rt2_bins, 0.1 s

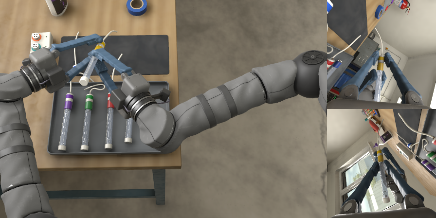R 649 143 156, 96 24 -11, -20 40 -90, 13. L 700 132 136, 25 -96 -16, 40 -5 92, 17. Camera 168 188 903, 36 -16 -92, -41 -91 0

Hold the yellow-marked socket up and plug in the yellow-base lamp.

0 127 129 129 128 128 128 255 128 128 128 128 128 128 255
